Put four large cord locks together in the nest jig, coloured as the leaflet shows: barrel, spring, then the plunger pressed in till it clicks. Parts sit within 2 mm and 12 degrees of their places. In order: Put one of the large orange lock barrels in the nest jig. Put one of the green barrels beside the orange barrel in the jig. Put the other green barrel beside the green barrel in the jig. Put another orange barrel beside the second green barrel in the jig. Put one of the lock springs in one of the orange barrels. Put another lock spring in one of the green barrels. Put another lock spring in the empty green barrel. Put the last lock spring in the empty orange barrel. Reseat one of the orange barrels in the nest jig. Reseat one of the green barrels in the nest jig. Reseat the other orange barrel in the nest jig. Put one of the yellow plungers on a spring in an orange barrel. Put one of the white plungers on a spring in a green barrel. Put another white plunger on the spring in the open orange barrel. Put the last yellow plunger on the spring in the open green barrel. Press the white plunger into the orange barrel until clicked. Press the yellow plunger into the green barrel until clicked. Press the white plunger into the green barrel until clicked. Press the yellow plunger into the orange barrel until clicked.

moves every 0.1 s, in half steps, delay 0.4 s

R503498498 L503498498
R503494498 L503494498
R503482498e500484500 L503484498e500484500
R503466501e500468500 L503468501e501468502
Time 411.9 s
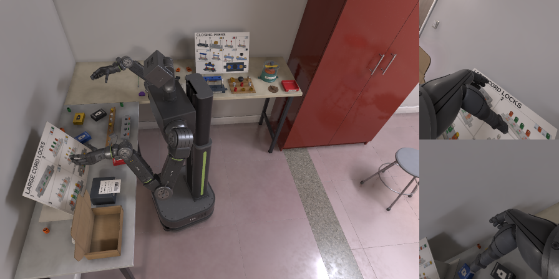C550 R350767582466532412407499536081t513490603i518589604m503590605r489590602l476588586e444803608 L365760441410517539542521588081t513510603i518411604m503411605r489410602l476412586e458818427

R503448501e500452500 L503450501e500452500
R504434500e495442503 L504436500e493442500
R503432498e496440505 L503432498e492440498
R503434498e498440504 L503434498e493440500
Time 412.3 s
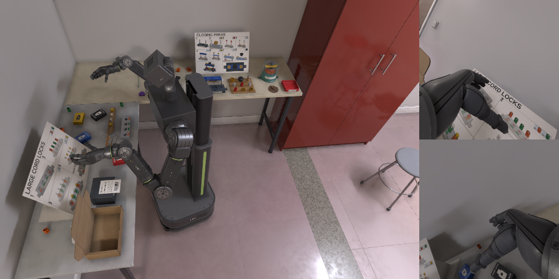C550 R350765582466532412407499536081t513490603i518589604m503590605r489590602l476588586e444801608 L365758441410517539542521588081t513510603i518411604m503411605r489410602l476412586e458816427

R502440499e500442500 L502440499e497444499
R503442498e500444500 L504442500e500444500
R503444498e500446500 L504444500e500446500
R503446498e502448499 L504446500e502446499
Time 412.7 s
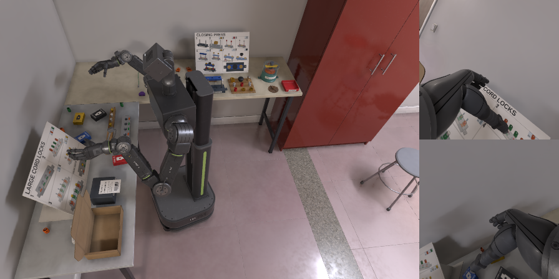C550 R350756582466532412407499536081t513490603i518589604m503590605r489590602l476588586e444794608 L365749441410517539542521588081t513510603i518411604m503411605r489410602l476412586e457809427

R504444500e500446500 L503446498e500446500
R504448500e503448498 L503450498e506448501
R504460500e506454494 L503460498e514454503
hold
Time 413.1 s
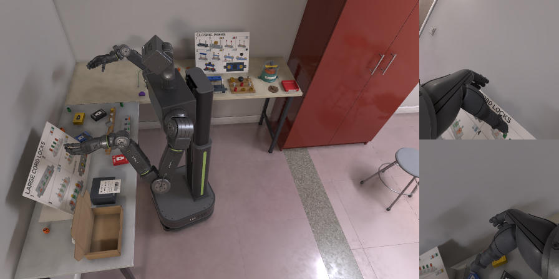C550 R350746582466532412407499536081t513490603i518589604m503590605r489590602l476588586e443785608 L365740441410517539542521588081t513510603i518411604m503411605r489410602l476412586e456800427

R502490499
hold
hold
hold
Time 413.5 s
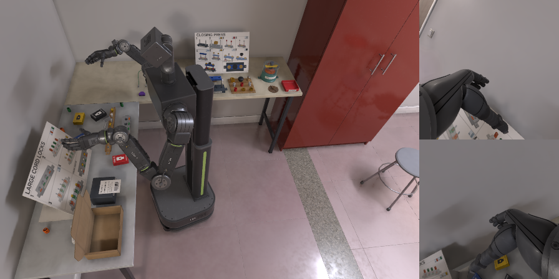C550 R350739582466532412407499536081t513490603i518589604m503590605r489590602l476588586e444775608 L365732441410517539542521588081t513510603i518411604m503411605r489410602l476412586e458790427

hold
hold
B500500497
B499500488
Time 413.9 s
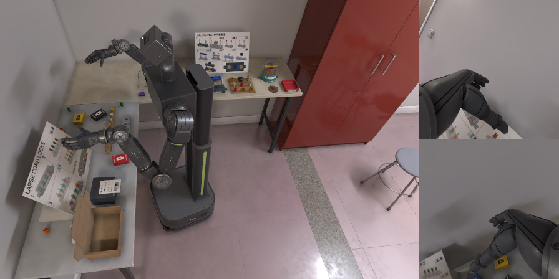C550 R350739582466532412407499536081t513490603i518589604m503590605r489590602l476588586e444774608 L365732441410517539542521588081t513510603i518411604m503411605r489410602l476412586e458789427

B497500476
B496500464
B495501453
B495501443
R503498498 B494501435
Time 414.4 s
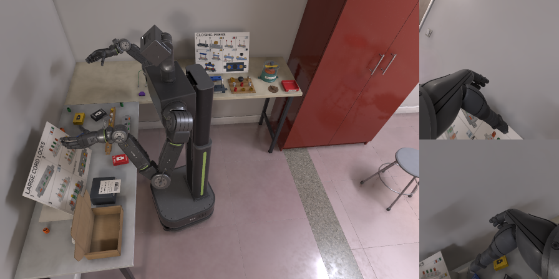C550 R353738586463532413408499539081t513490603i518589604m503590605r489590602l476588586e448774609 L363732445411517542545520587081t513510603i518411604m503411605r489410602l476412586e456789428

B493501428
B492501422
B492501419
B492501418
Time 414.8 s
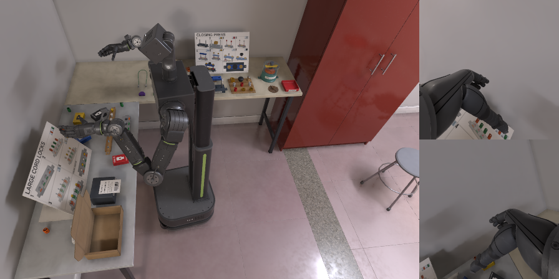C550 R368738605450532420415499553081t513490603i518589604m503590605r489590602l476588586e466774613 L357732464419517556558521579081t513510603i518411604m503411605r489410602l476412586e445789433

B491501419
B492501421
B493501426
B493501432
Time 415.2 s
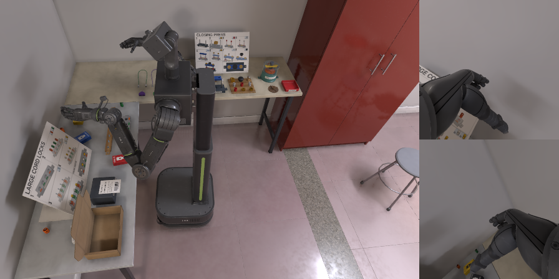C550 R396738628433532433429499571081t513490603i518589604m503590605r489590602l476588586e492774613 L353732493434517573575521563081t513510603i518411604m503411605r489410602l476412586e431789442

B493501440
B495501449
B496501460
B497500471
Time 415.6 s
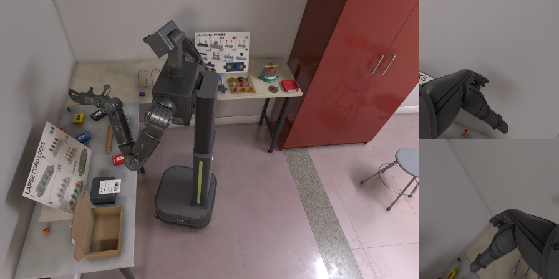C550 R426738643420532449446499584081t513490603i518589604m503590605r489590602l476588586e517774608 L355732521451517585586521546081t513510603i518411604m503411605r489410602l476412586e421789454

B498500484
B500500492
B501499489
B501496477
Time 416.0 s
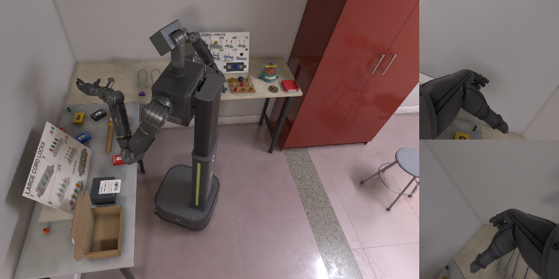C550 R445738648415532459457499590081t513490603i518589604m503590605r489590602l476588586e530774602 L359732536462517591591521535081t513510603i518411604m503411605r489410602l476412586e416789462

B501494463
B501492450
B502490439
B502488431
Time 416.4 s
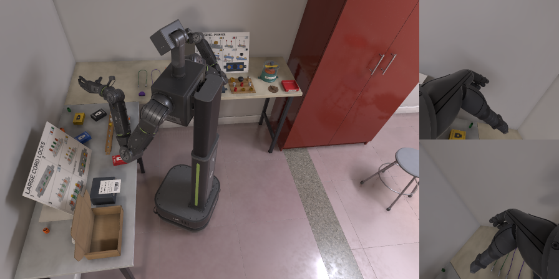C550 R448738649413532462459499591081t513490603i518589604m503590605r489590602l476588586e532774601 L359732539464517592592520532081t513510603i518411604m503411605r489410602l476412586e415789463

B502488425
B502487422
B502487421
B502488423
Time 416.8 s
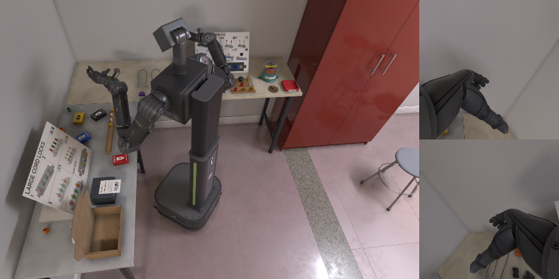C550 R475738658408532478476499597081t513490603i518589604m503590605r489590602l476588586e549774596 L368732566481517597597521515081t513510603i518411604m503411605r489410602l476412586e409789482

B502489427
B502489434
B501490444
B501493455
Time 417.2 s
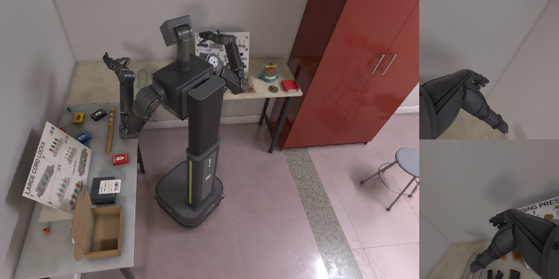C550 R506738662405532496496499600081t513490603i518589604m503590605r489590602l476588586e564774588 L382732593501517598598521496081t513510603i518411604m503411605r489410602l476412586e406789499

B501495468
B501497482
hold
hold
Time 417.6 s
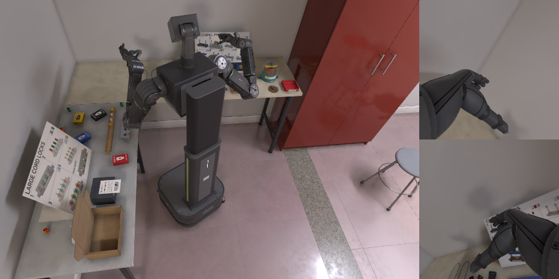C550 R536739660406532515515499599081t513490603i518589604m503590605r489590602l476588586e580774574 L401732616520518596595521477081t513510603i518411604m503411605r489410602l476412586e407789522

hold
hold
hold
hold
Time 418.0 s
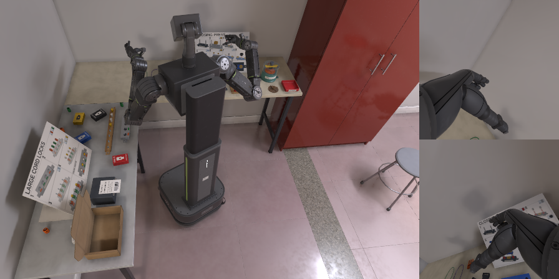C550 R540738659407532518519499598081t513490603i518589604m503590605r489590602l476588586e583774571 L405732619523517596594520474081t513510603i518411604m503411605r489410602l476412586e407789526

Li499500500m500510501r500506501l500501500
Li497500500m500537490r500528499l501515506
Li496500500m501550470r501552479l504541500
Li496500500m502539461r502549457l506553479
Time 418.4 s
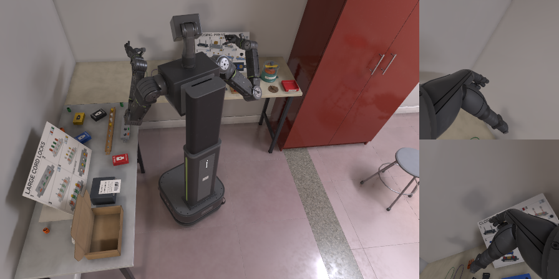C550 R541738659407532518518499598081t513490603i518589604m503590605r489590602l476588586e582774572 L405732619523517596594521474081t513510603i518411604m503411605r489410602l476412586e407789526

Lm502519469r501529458l504539462
Lm501504486r500507475l502515466
Lm500502494r501500490l500501483
Lm500500496r500499497l500500494
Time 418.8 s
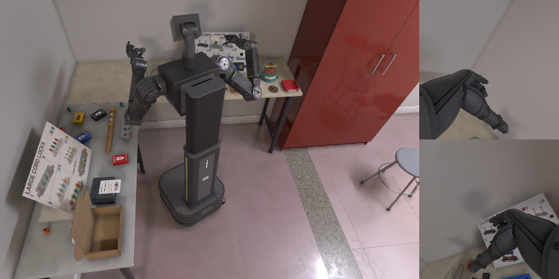C550 R540738659407532518518499598081t513490603i518589604m503590605r489590602l476588586e582774572 L405732619523517596594521474063t513510603i514411604m504459580r491460584l480452587e407789526

L496502493r500499497l501500497
L490506488l501500498
L479516478t500495501i500505501r500500499l501500498
L464526466t500490501i500511501l500500499
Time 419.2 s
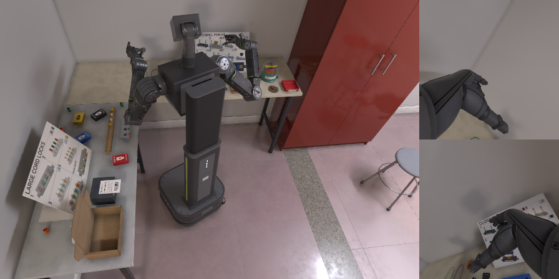C550 R540738659407532518518499598081t513490603i518589604m503590605r489590602l476588586e582774572 L405732619523517596594521474060t513511603i513412604m505463565r491467558l482467553e407789526

L449538449499494498500t500488501i500512501
L433552435494482494500t500487500i500508499
L424560425489470490500t500488500i500508499e518512413
L418566419487464487500t500488500i500510500e526512417
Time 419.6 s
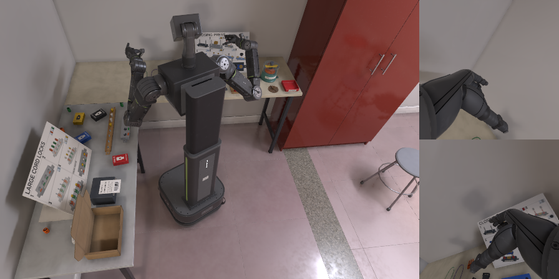C550 R541738660407532518518499598081t513490603i518589604m503590605r489590602l476588586e582774572 L402734617523517596594520474053t513506604i513418606m505463563r491466556l482467550e406790521

L417568417487460487500t500488500i500512500e532510423
L416570418487460487500t500495500i500504500m500500499r500500499
L416570418485458488500t500502500i500501500m500501500r501500500
L414570419484458486500t500499500i500502500m500501500r501500500
